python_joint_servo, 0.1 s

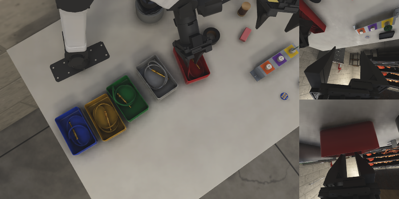R joints 75 17 112 39 136 74, 244 23 32, 74 -5 -67, 7 100 1, 26. L joints 13 -30 121 54 78 -18, 289 224 168, 50 -33 -80, 57 82 3, 75. Camera 418 -210 720, -18 8 -98, 46 89 -1
right.servo_j([1.309, 0.291, 1.953, 0.683, 2.379, 1.286])
right.gripper.move(0.026)
left.servo_j([0.235, -0.523, 2.105, 0.943, 1.369, -0.319])
left.gripper.move(0.075)

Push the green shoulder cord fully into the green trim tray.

right.servo_j([1.271, 0.246, 1.881, 0.756, 2.370, 1.247])
